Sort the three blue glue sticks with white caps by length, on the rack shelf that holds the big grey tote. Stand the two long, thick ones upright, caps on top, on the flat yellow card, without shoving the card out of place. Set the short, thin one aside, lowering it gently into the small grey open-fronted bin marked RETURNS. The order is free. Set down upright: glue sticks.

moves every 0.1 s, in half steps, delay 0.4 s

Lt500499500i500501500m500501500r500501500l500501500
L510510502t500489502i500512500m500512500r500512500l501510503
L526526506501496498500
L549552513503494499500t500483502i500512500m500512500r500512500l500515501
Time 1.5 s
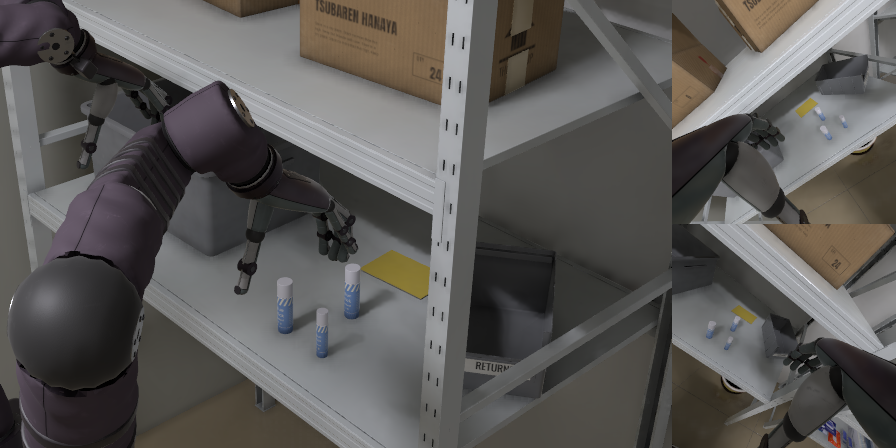C529 R489669530500600500575500566114t515476637i521609641m504609641r487610636l472611618e454612419 L431663599500600500425500434114t515524637i521391641m504391640r487390636l472389618e340612524

L567574521503490497500t500486500i500512500m500512500r500512500l500512500
L581588524506488496500t500488500i500512500m500512500r500512500l500510499
L587594525506488496500t500490500i500512500m500512500r500512500l500511500
L592598524506488496500t500490500i500512500m500512500r500512500l500512500
L592598524504488495500t500497500i500502500m500501500r500505500l500505500
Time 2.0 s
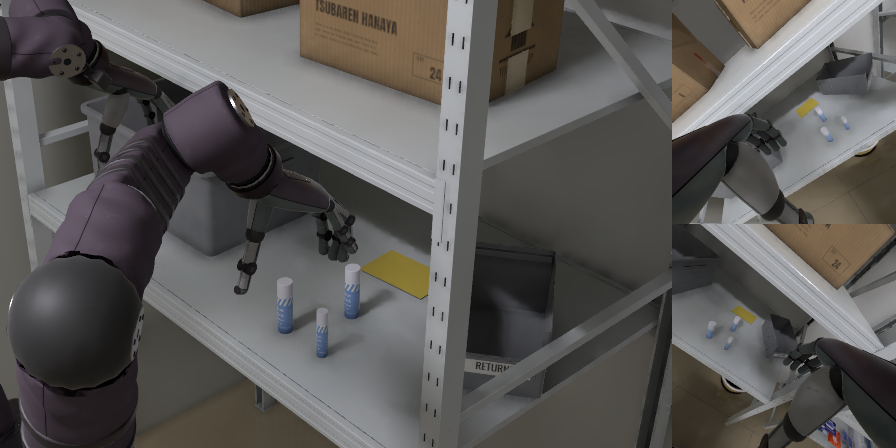C529 R489669530500600500575500566114t515476637i521609641m504609641r487610636l472611618e454612419 L436669601500600501427501432090t515509640i521404641m504404641r487403636l473404621e342611526

L592600524505488493500t501487499i500506499m500502499r500504500l500502500
L592600522505488493500t500499500i500503500m500504500r500503500l500501500
L592600522505490493500m500505500
L594598523506490491500t499503500m500504500l500502500
L593596525506488491500t500490499i500507499
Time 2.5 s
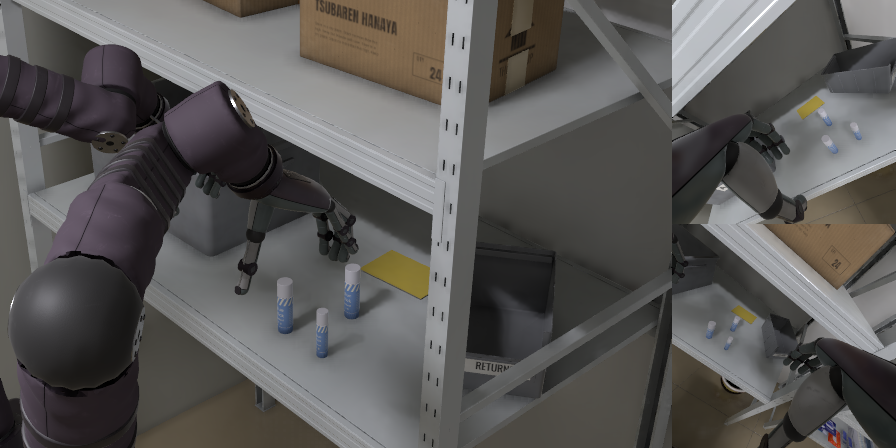C529 R490669530500600500575500566114t515476637i521609641m504609641r487610636l472611618e454612419 L455689607501600504434504425061t515495640i521420641m504419641r488420636l473419621e357607538

L592594524506488491500t500501500i500501500
R499498497 L582586521505488493500t501492500i500505499m500503500
L570572520506490496500t500505500i500497500m500501500
L549550513t500503500
L526526506503496497500m500499500
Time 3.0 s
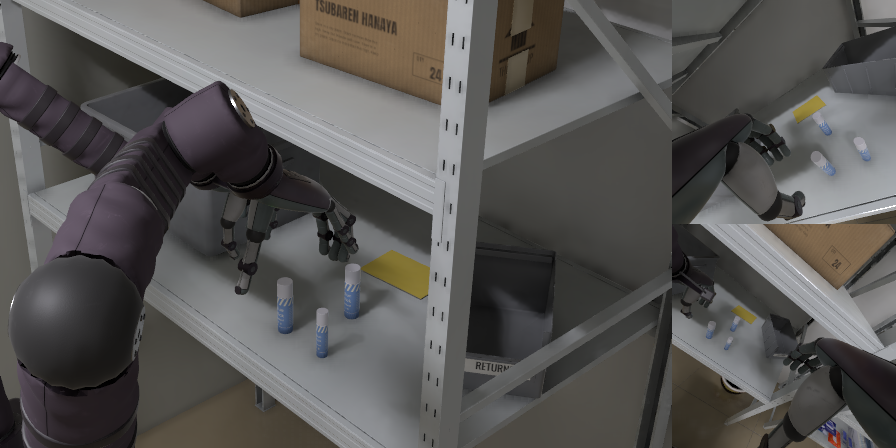C529 R490669530500600500575500566114t515476637i521609641m504609641r487610636l472611618e454612419 L474711612504600507440508420047t515488639i521427640m504423640r488423636l473420621e371614569

hold
hold
hold
hold
hold
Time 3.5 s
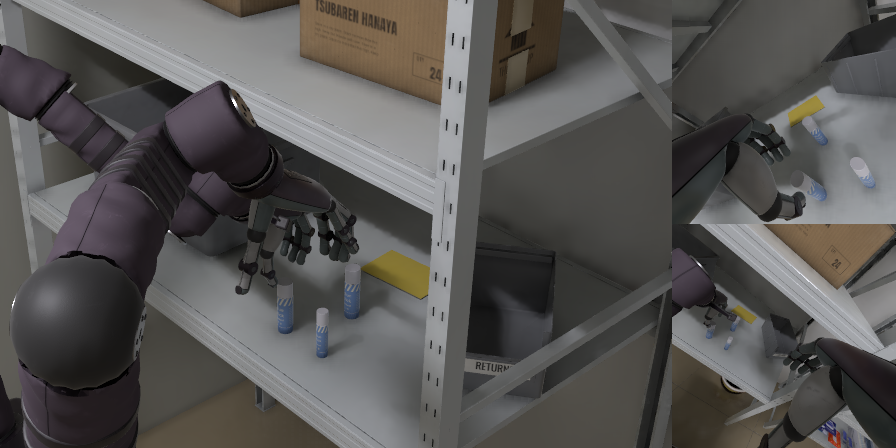C529 R490669530500600500575500566114t515476637i521609641m504609641r487610636l472611618e454612419 L486723616506599510445512417052t515492640i521425640m504425640r488423636l473421621e384627587

hold
L496496498
hold
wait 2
L499520497t500493500i500506500m500507500r500507500l500507500
L499544497t500489500i500511500m500511500r500512500l500512500
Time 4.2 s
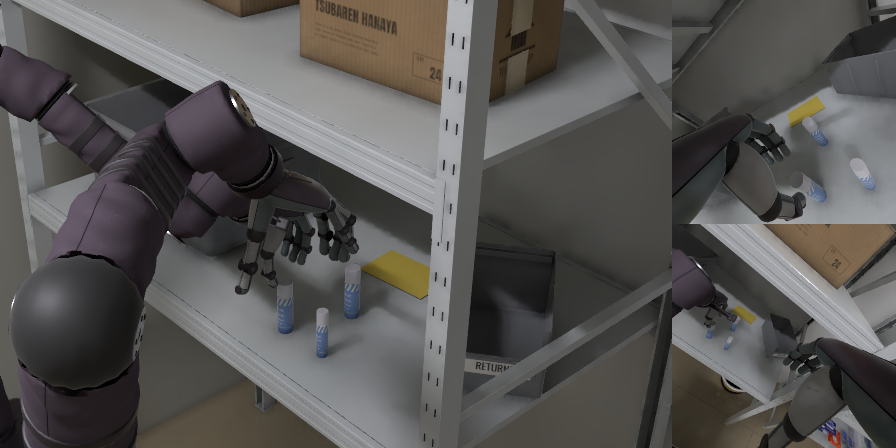C529 R490669530500600500575500566114t515476637i521609641m504609641r487610636l472611618e454612419 L486723616507599510445512417052t515492640i521425640m504424640r488423636l473421621e384627587

L499570497i500511500m500511500r500512500l500512500
L498580499t500493500i500511500m500512500r500512500l500512500
L499572497t500496500i500510500m500510500r500505500l500505500
L497558497t500492500i500504500m500505500r500505500l500505500
L499534497t500496500i500504500m500503500r500504500l500504500
Lt500498500i500501500m500501500r500507500l500507500
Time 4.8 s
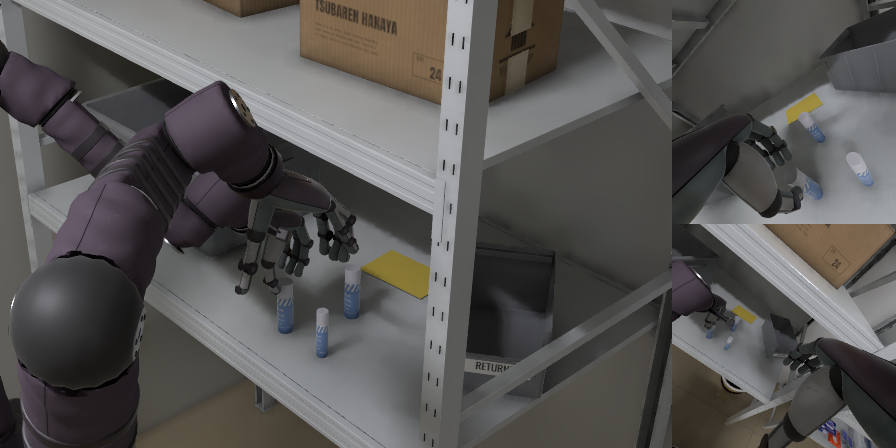C529 R490669530500600500575500566114t515476637i521609641m504609641r487610636l472611618e454612419 L486729616507599510446512417033t515483640i521434640m504434640r488434636l473431621e385630590

Lt500497499i500504499m500503499
Lt500494498i499504498
Lt500491498i499506498m500505498r500502500l500502500
Lr500503500l500503500
L500486500t500494499i500505499
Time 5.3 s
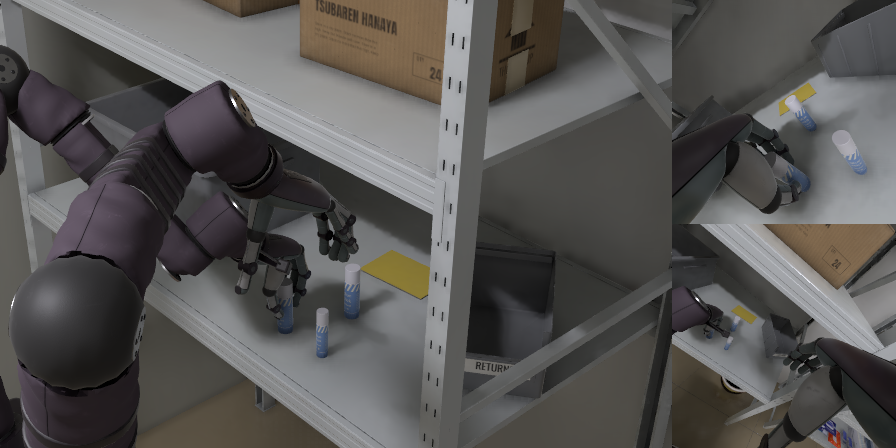C529 R490669530500600500575500566114t515476637i521609641m504609641r487610636l472611618e454612419 L486740616507599510445512417020t515478640i521442641m504442641r487443636l473441621e389637596

L505466504t500493499m500504499
L519452523500504500500
L543454548500508500500
L563466573500510500500
L577480587500512500500
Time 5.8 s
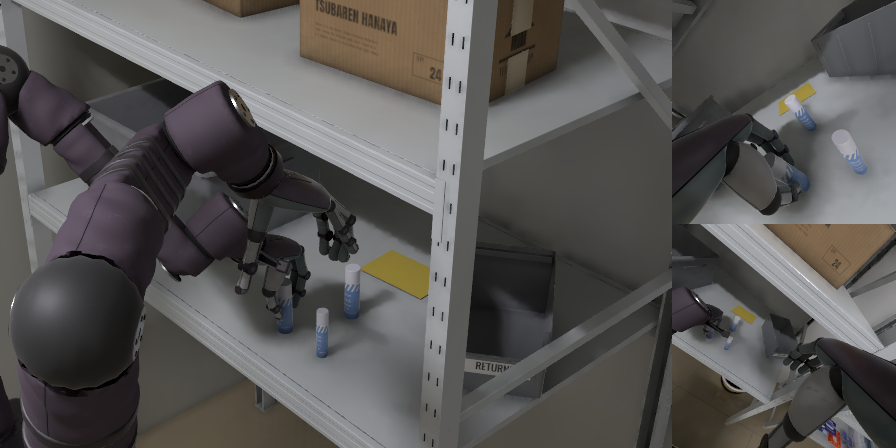C529 R490669530500600500575500566114t515476637i521609641m504609641r487610636l472611618e454612419 L486740616507599510446512417019t515477639i521444640m504444640r487449636l473446621e389637596

L586490591501514498500t501491499
L592494587501514498500t501491498
L599496579503514499500
L605498571503514499500t500491498
L613498561503514499500
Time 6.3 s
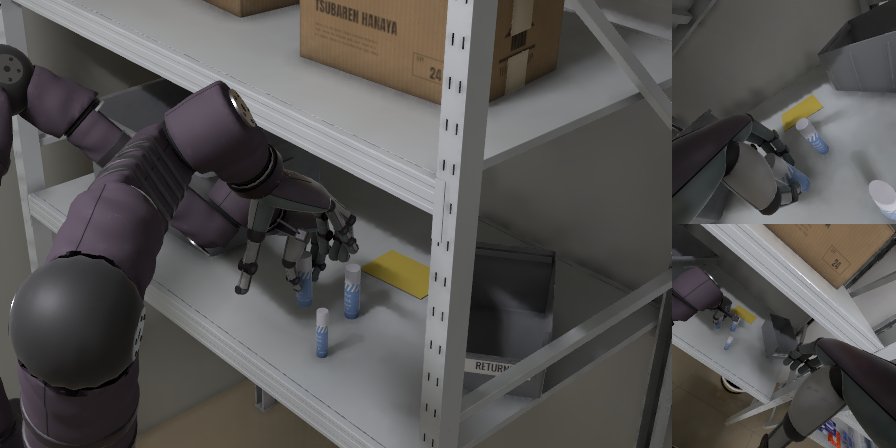C529 R490669530500600500575500566114t515476637i521609641m504609641r487610636l472611618e454612419 L496733626507599509441511420019t515478640i521444640m504444641r488449636l473447621e392638596

L620496551501514498500e599582501
L621498543501514498500
L618498535503514499500
L601508528503512499500
L574522519503508499500
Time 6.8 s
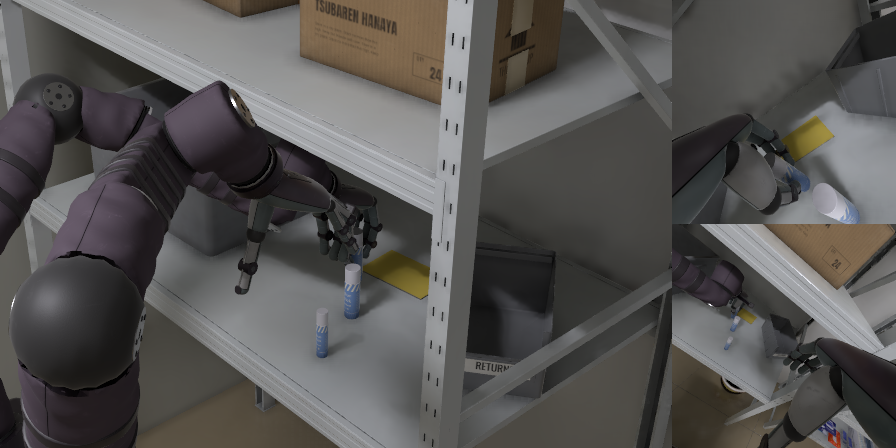C529 R490669530500600500575500566114t515476637i521609641m504609641r487610636l472611618e454612419 L518733644508599508433511427018t515477640i521444640m504444641r488449636l473447621e408651599

L545526512
hold
hold
L500500500
hold
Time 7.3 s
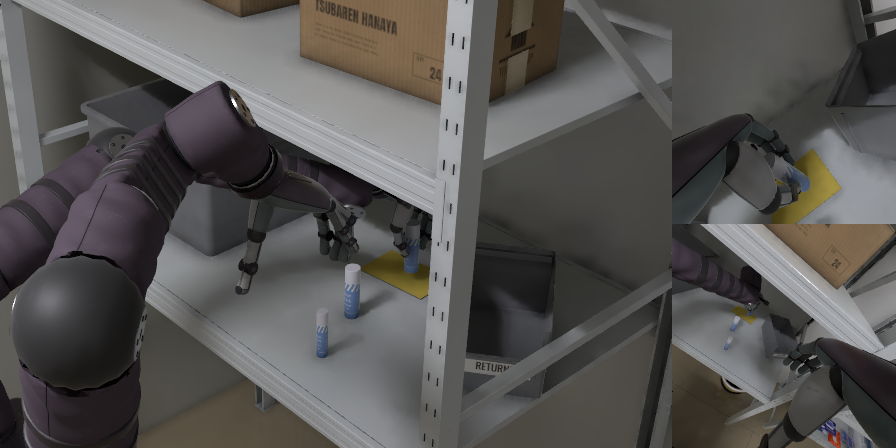C529 R490669530500600500575500566114t515476637i521609641m504609641r487610636l472611618e454612419 L541734651508599508426511433018t515477640i521444640m504444641r488449636l473447621e429669595

hold
L498508499
L498516499
L500520500
L500516500501502498500
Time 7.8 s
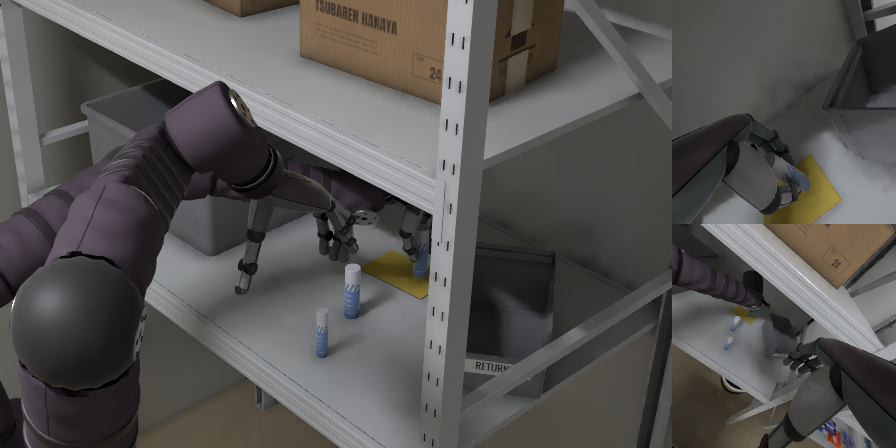C529 R490669530500600500575500566114t515476637i521609641m504609641r487610636l472611618e454612419 L544736652509599508426512434018t515477640i521444640m504444641r488449636l473447621e433673594

hold
hold
L498500499
hold
hold
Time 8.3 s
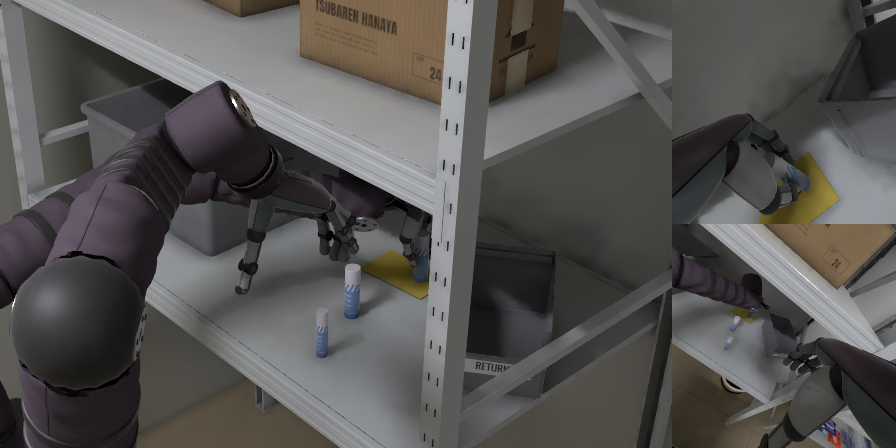C529 R490669530500600500575500566114t515476637i521609641m504609641r487610636l472611618e454612419 L544739652509599508426512434018t515477640i521444640m504444641r488449636l473447621e433674594

Lt499493498m501504498
Lt500497499i500502499m500502499
L496498498t500499500i500500501m499500500
L496496498t500502500i500498500m500498500r500498500l500498500
Lt500504500i500496500m500496500r500495500l500495500
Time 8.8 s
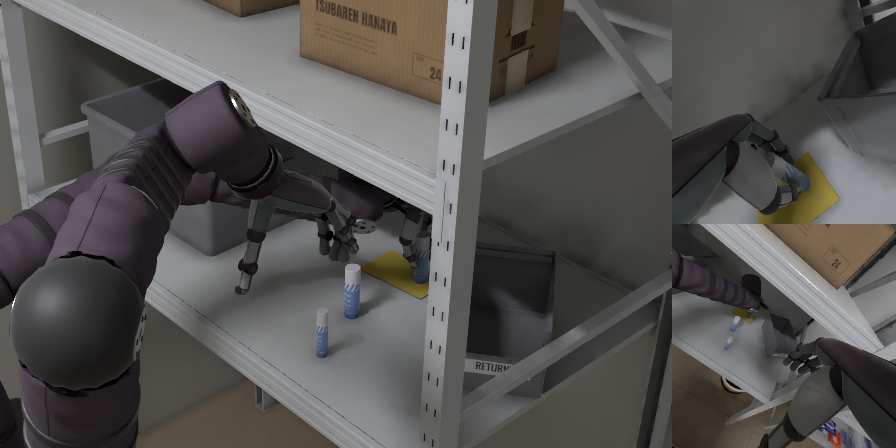C529 R490669530500600500575500566114t515476637i521609641m504609641r487610636l472611618e454612419 L544740652510599509426513434018t515477640i521444640m504444641r488449636l473447621e433675594

L498494499t500510500i500488499m501487500r500483500l500488500
Lt500515500i500482500m500484500r500478500l500476500
L499482497t500511500m500485500
L499464497t500505500m500492500r500489500
L493436495m500497500
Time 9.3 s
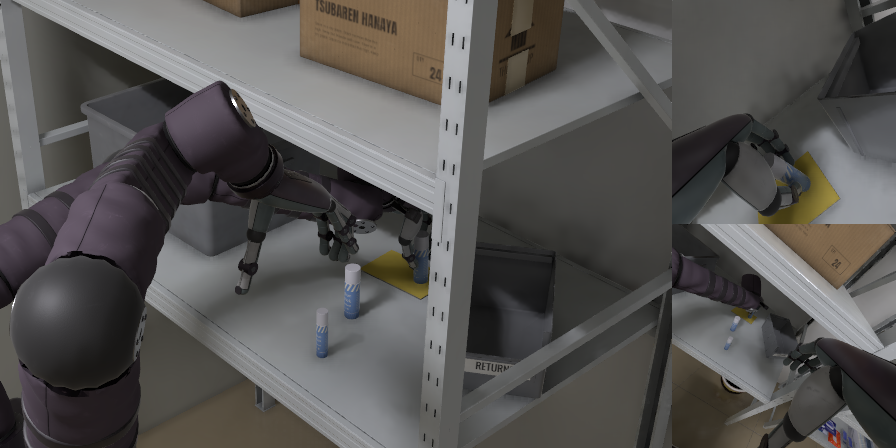C529 R490669530500600500575500566114t515476637i521609641m504609641r487610636l472611618e454612419 L544740652510599508426513434023t515479639i521442641m504442641r488447636l473445621e433674594

L485408494e482458501
L461404489500502500500
L426426481499506502500
L400456466499510502500
L388482446499512502500e376406523
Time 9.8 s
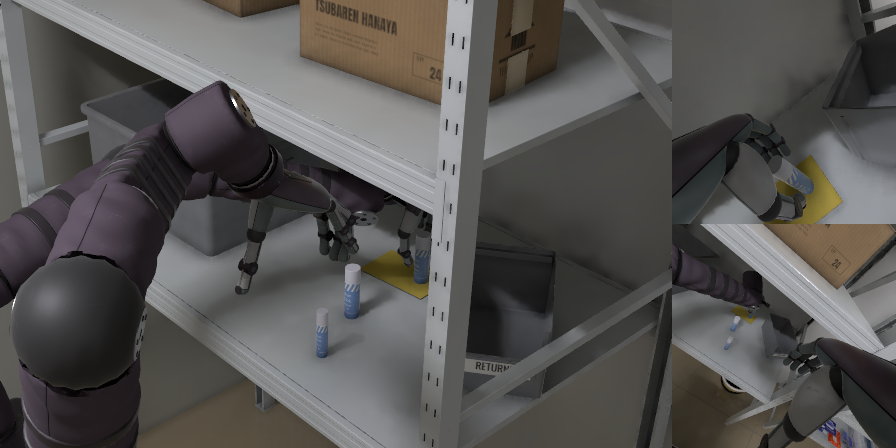C529 R490669530500600500575500566114t515476637i521609641m504609641r487610636l472611618e454612419 L544736652510599508426513434054t515492640i521424641m504424641r487424636l473421621e433672594

L393498424498512499500e383414511
L407506404497512501500e401426499
L425508398497512501500
L443506406497510501500
L460506430
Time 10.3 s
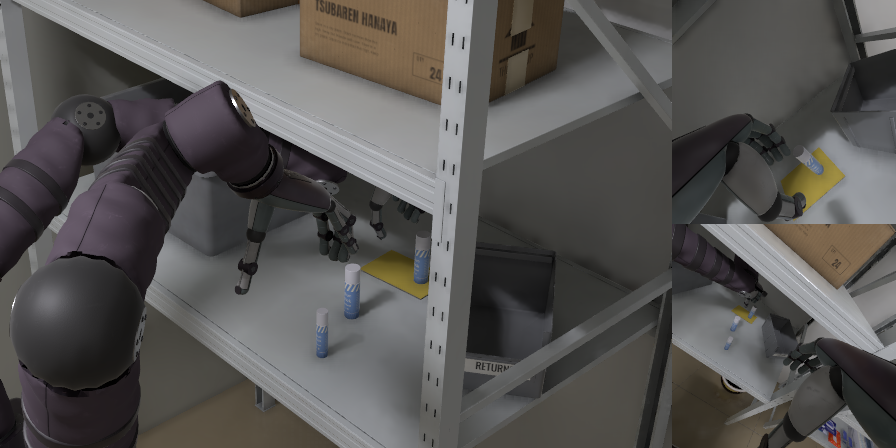C529 R490669530500600500575500566114t515476637i521609641m504609641r487610636l472611618e454612419 L532721649510599509423513437053t515492640i521424641m504424641r487423636l473421621e415654598

L478504459497504501500
L490502481
hold
hold
L499498497500500500500
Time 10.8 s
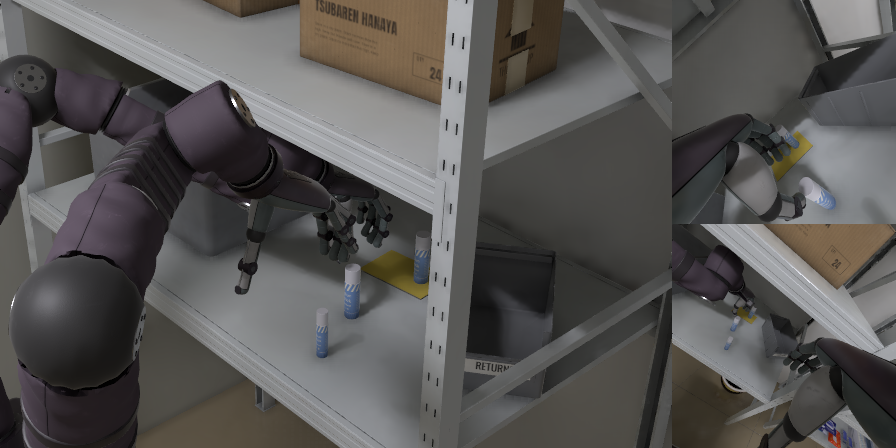C529 R490669530500600500575500566114t515476637i521609641m504609641r487610636l472611618e454612419 L514722629511599508418513444053t515492640i521424641m504424641r487423636l473421621e398641597

hold
hold
L498522499t500496500i500505500m500505500r500505500l500505500
L499546497t500488500i500512500m500512500r500512500l500512500
L498572499i500512500m500512500r500512500l500512500
L498582499i500512500m500513500r500513500l500512500
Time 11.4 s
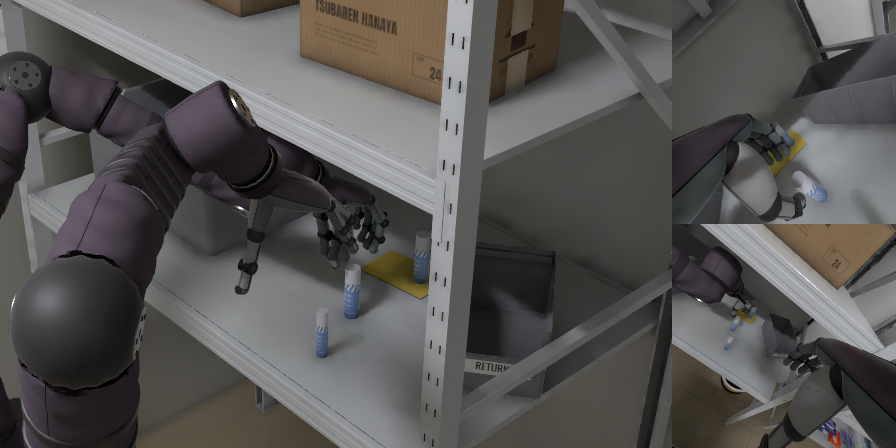C529 R490669530500600500575500566114t515476637i521609641m504609641r487610636l472611618e454612419 L513722626510599507418512444053t515492640i521424641m504424641r487423636l473421621e397640596

L499576497t500496500m500506500r500506500l500505500
L499560497t500492500i500506500m500506500r500506500l500505500
L498534499t500501500i500501500m500501500r500504500l500504500
L498516499t500497499i500504499m500504499
Lt500494498i499506498m500504498r500506500l500506500
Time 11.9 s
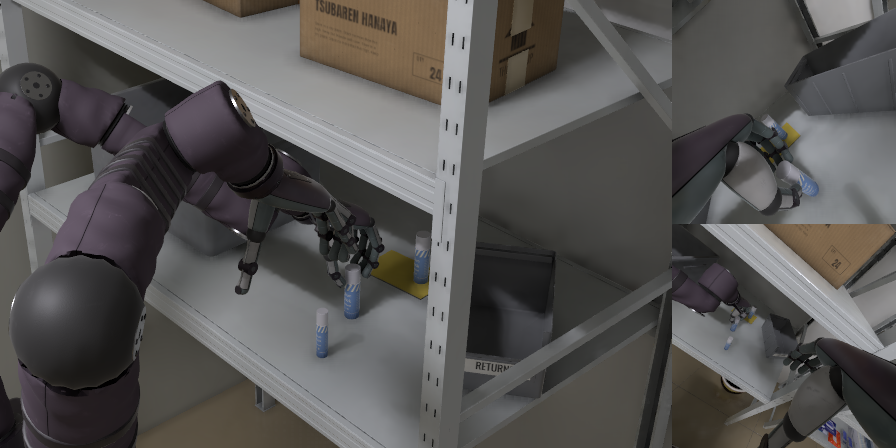C529 R490669530500600500575500566114t515476637i521609641m504609641r487610636l472611618e454612419 L513734626510599507418512444027t515481640i521438641m504439641r487438636l473436621e399645600

Lr500504500l500504500
Lt501492498i499506498m500504499r500505500l500505500
Lt501493499
L500488500
L502468505
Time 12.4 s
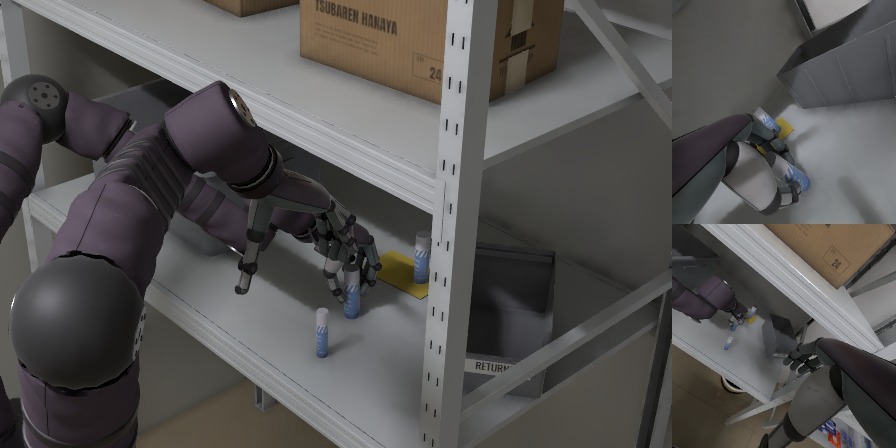C529 R490669530500600500575500566114t515476637i521609641m504609641r487610636l472611618e454612419 L513741626510599507418512444019t515477639i521443640m504443640r487445636l473442621e400651603

L512454522500498500500
L527452550500494500500
L540464577500492500500
L550478596502490501500
L553488604503490499500e561554505
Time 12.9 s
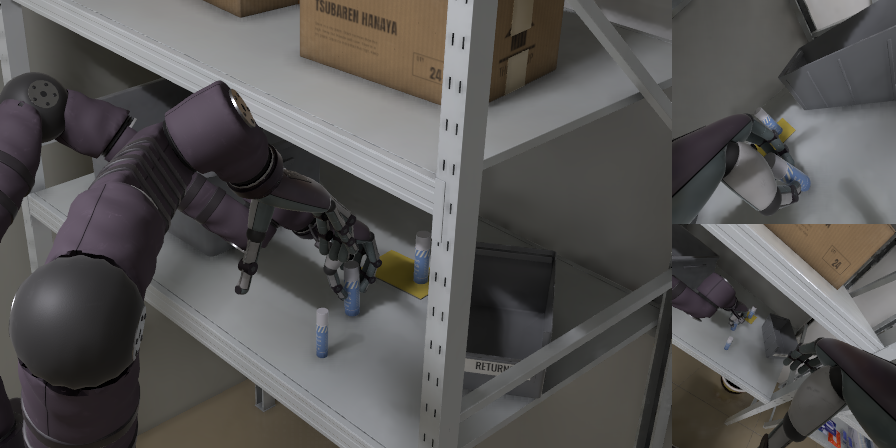C529 R490669530500600500575500566114t515476637i521609641m504609641r487610636l472611618e454612419 L514738627510599507418512444019t515478639i521443640m503444640r487449636l473446621e400650602

L556494607503490499500e569570506
L554496606501490498500e575580502
L553498604501490498500e582588495
L543508586503490499500t500492498m501502499e577588490
L529522561502492501500e564578487
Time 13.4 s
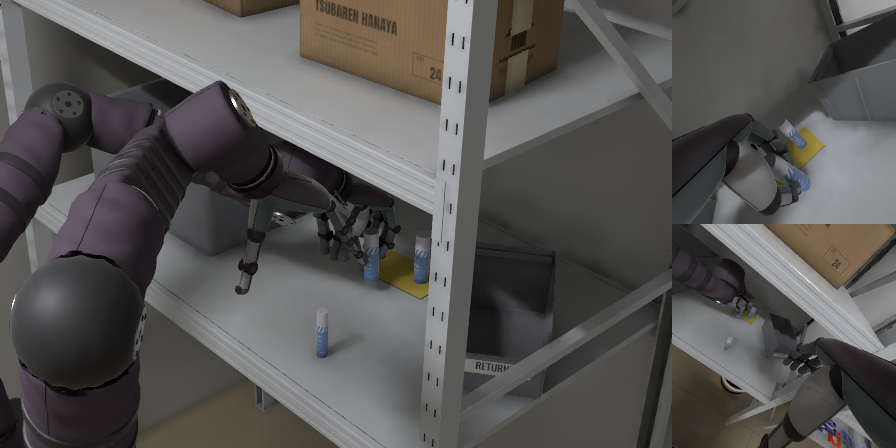C529 R490669530500600500575500566114t515476637i521609641m504609641r487610636l472611618e454612419 L523733645509599507421512440019t515478639i521443640m503444640r487449636l473446621e408653600

L515526536e544554488
L508516518
hold
hold
hold
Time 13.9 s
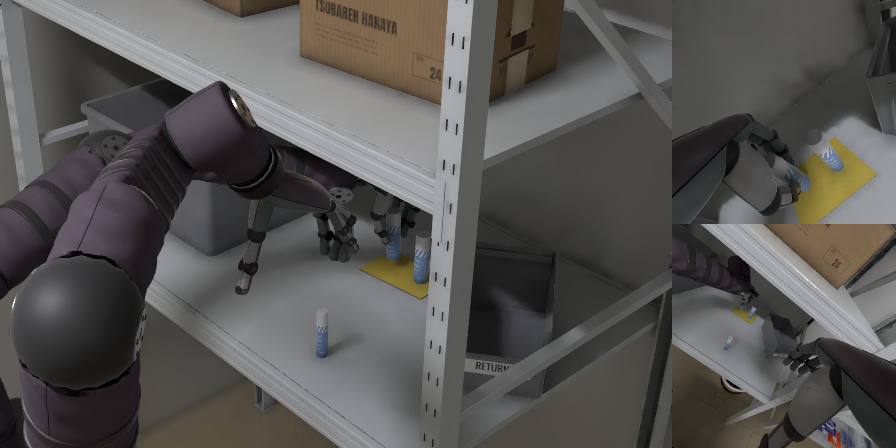C529 R490669530500600500575500566114t515476637i521609641m504609641r487610636l472611618e454612419 L533735664509599507425511435019t515477639i521443640m504444640r487449636l473446621e424670600

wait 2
L498506499
L498514499501500498500
L498520499
L498516499
L498510499
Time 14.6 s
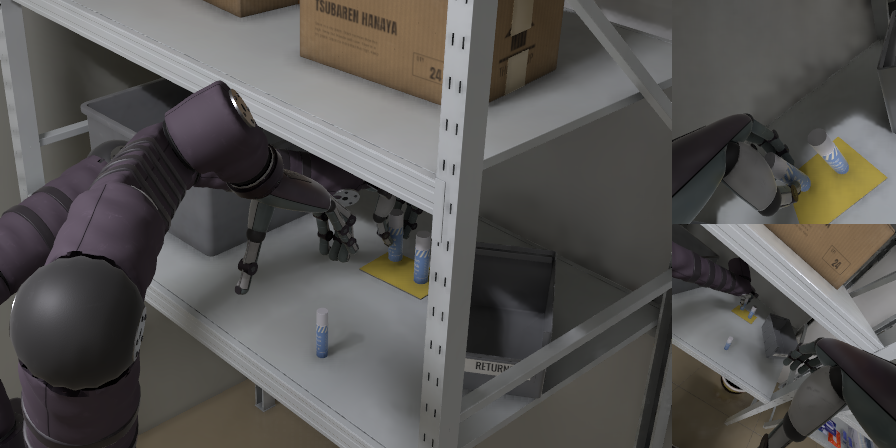C529 R490669530500600500575500566114t515476637i521609641m504609641r487610636l472611618e454612419 L534736665509599508426512434019t515477639i521443640m504444640r487449636l473446621e427674598

hold
hold
L498498499
hold
hold
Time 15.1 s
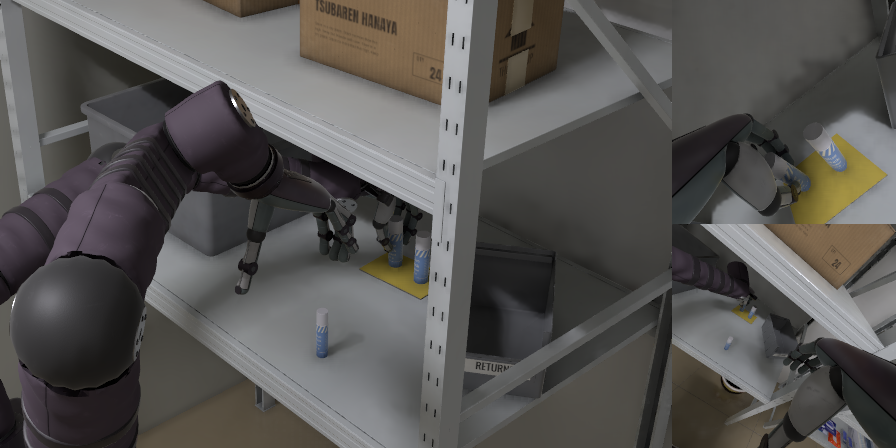C529 R490669530500600500575500566114t515476637i521609641m504609641r487610636l472611618e454612419 L534740665509599508426513434019t515477639i521443640m504444640r487449636l473446621e427675599

Lt500496499i500502499m500501499
L499496497t500499500i500501500m500501500
Lt500502500i500498500m500498500r500498500l500498500
L498494499t500504500i500496500m500496500r500495500l500495500
L498494499t500510500i500488500m500491499r500484500l500488500
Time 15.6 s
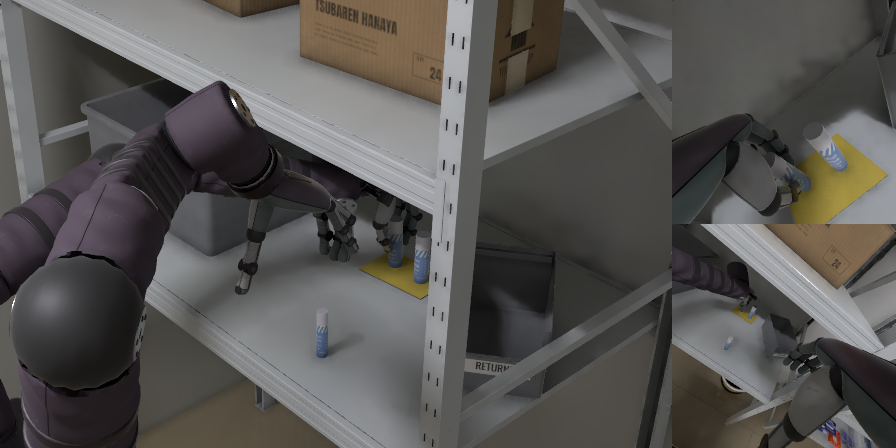C529 R490669530500600500575500566114t515476637i521609641m504609641r487610636l472611618e454612419 L534740666510599508426513434019t515477639i521443640m504444640r487449636l473446621e427675599

L498490499t500512500i500486500m500485500r501486499l500482500
L499476497t500507500m500488500
L497454497i500496500r500491500l500490500
L491422490m500499500
L484402481
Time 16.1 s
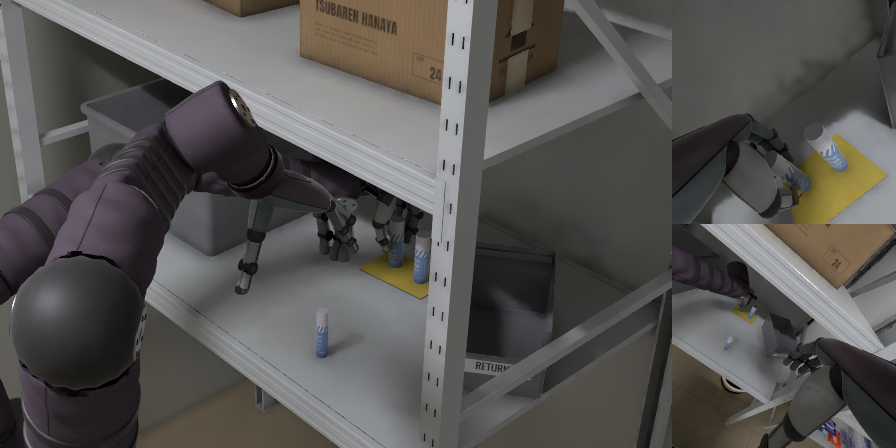C529 R490669530500600500575500566114t515476637i521609641m504609641r487610636l472611618e454612419 L534740666510599508426513434028t515482639i521438640m504439640r487443636l473441621e427675599

L465412458500502500500e443420507
L445440434500504500500e416406511
L426472416500506500500e397402508
L416492403499506502500e399404498
L416506394497506501500e408414488
